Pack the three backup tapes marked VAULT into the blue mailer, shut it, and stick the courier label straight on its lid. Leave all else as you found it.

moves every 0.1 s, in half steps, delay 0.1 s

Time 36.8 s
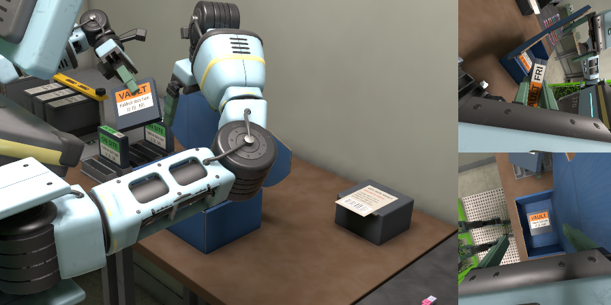C525 R482622546476594524571500571110e508607466 L451629591555550433477432431021e357623592

L528510456468478501500
L531508455469478499500
L532506456469478499500
L533506454469478499500
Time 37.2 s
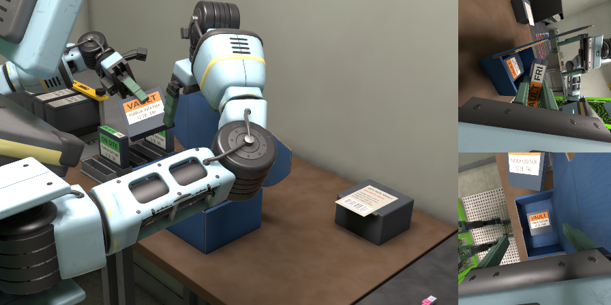C525 R482622546476594524571500571110e508607466 L458631581566534433487417446021e352629591

L536506453470478500500
L539504453470480500500
L539502453469480499500
L538504454469478499500
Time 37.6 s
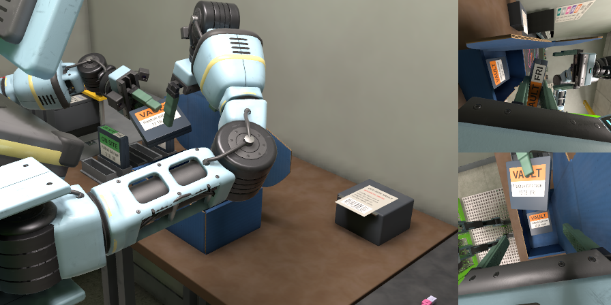C525 R483622546476594524571500571110e508607466 L466632570576519438495406465021e349634590

L538502454469478499500
L537502456470478500500
L536504458470480500500
L529502466473482499500
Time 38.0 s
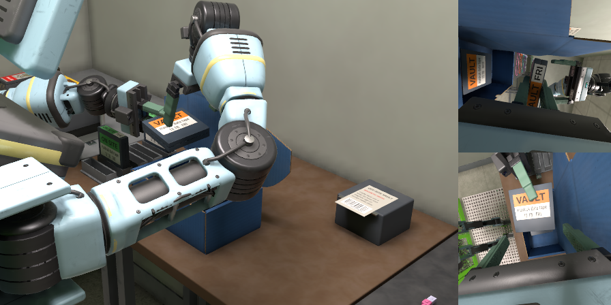C525 R483622546476594524571500571110e508607466 L474633560586506449499401487021e350639589

L520502475479486500500
L513500484489492499500
hold
L500498500
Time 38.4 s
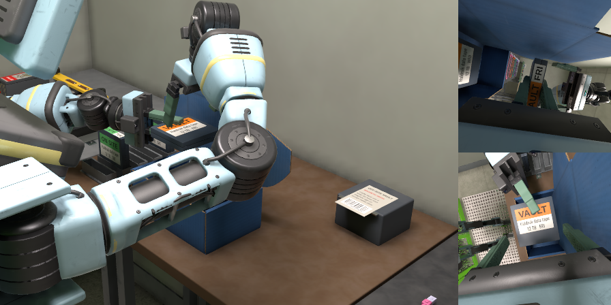C525 R482622546476594524571500571110e508607466 L478633555590500456500400500021e352640588

hold
hold
hold
R496516507
R490534515
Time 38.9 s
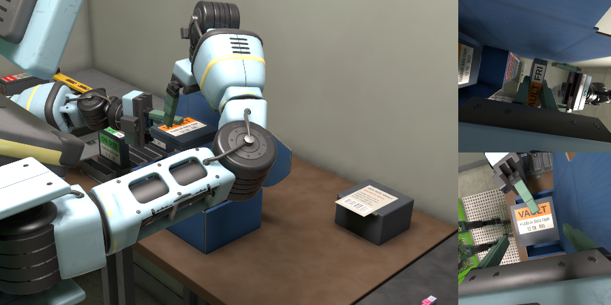C525 R482622546476594524571500571110e508607466 L478633556590500456500400500021e352640588

R486544518
R488542514
R492538511
R493530510
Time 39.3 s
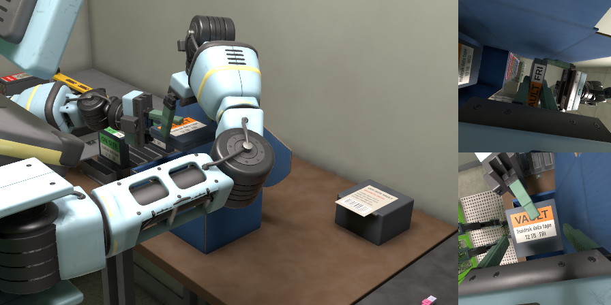C525 R480630549476594524571500571110e507611468 L478633556590500456500400500021e352640588

R495516504
R497506501 L500500500498500499500
hold
R500500500500500500460
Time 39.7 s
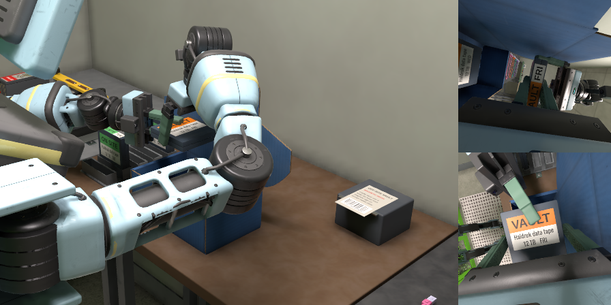C525 R479635550476594524571500571110e507614468 L478633556590500456500400500021e352640588

R500500500500500500460
R500500500500500500460
R500500500500500500490
R500500500500500500490 L500498500500500500515
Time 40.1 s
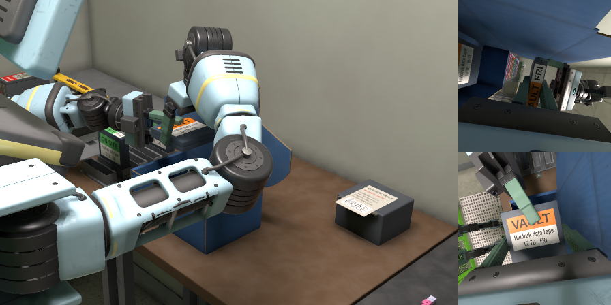C525 R479635550476594524571500571101e507614468 L478633556590500456500400500021e352640588

R500500500500500500490
hold
hold
L496502503
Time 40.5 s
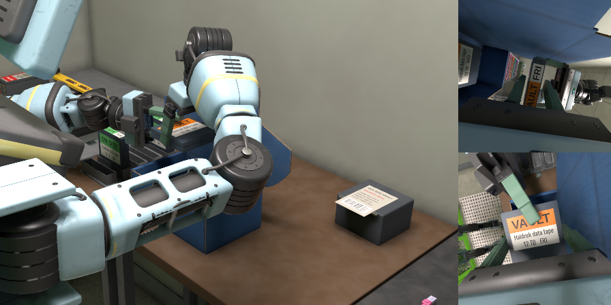C525 R479635550476594524571500571101e507614468 L478633556590500456500400500036e352640588

L482500517
R500502500 L466500534502502501500
R504522500 L458498541513510500500
R510548503 L461494540525516500500
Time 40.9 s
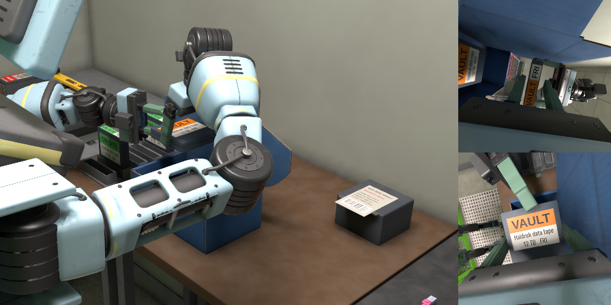C525 R479636550476594524571500571101e507614468 L473633561589501455500400498036e348641588

R514574503 L470492536530520498500
R512590502 L477492531530522498500
R509594500 L481490526530522498500
R504588500 L484488526532522499500
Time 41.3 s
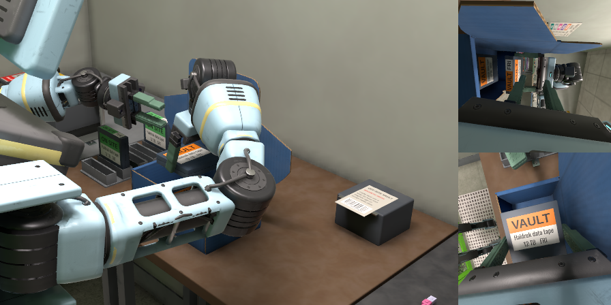C525 R482653551476594524571500571101e508622466 L467631568582511443497403476036e346639588

R500574500 L485488524532522499500
R500556500 L487488525530520498500
R501540498 L489486526530520500500
R501528498500500500510 L491486525531520501500
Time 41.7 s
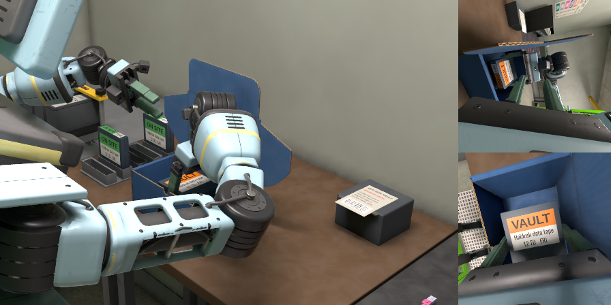C525 R482668551476594524571500571101e508631464 L463629574572525435490411455036e351634590

R500514500 L492486523532522499500
R500504500 L494488524530522498500
L495488527530520498500
R500496500 L496488525530520498500
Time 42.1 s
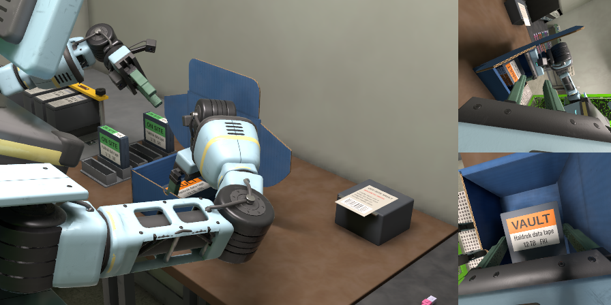C525 R482670551476594524571500571110e508633463 L462626580561540432480424438036e358629591

R500474500 L497488523532520499500
R500448500 L499490524531520501500
R501424498 L499490522531522501500
R505408496502500501460 L499492522530522498500
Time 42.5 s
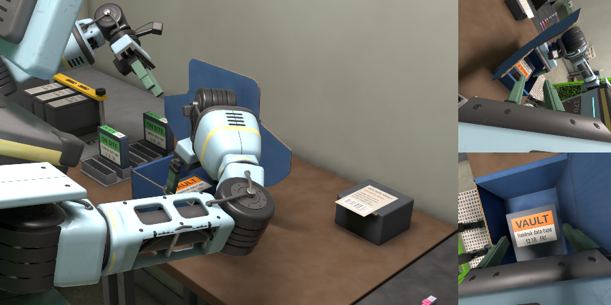C525 R482663551476594524571500571110e508630464 L461623585551555434469441426036e367622592

R517406484504500505460 L501494523530520498500
R534414470506500506460 L501496523532520499500
R552428457506500506460 L503496520532520499500
R563440450506500506463 L503500520532520499500
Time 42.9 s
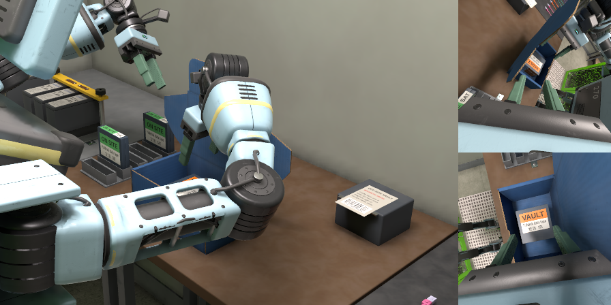C525 R487643546473592527571500571065e511621461 L461622590542569441455460420036e374615591

R569450446503500506500 L503502520532520499500
R572456445503500506500 L503504520530522498500
R576464445504500505500 L504508518530522498500
R580470447504500505500 L504514518532520499500
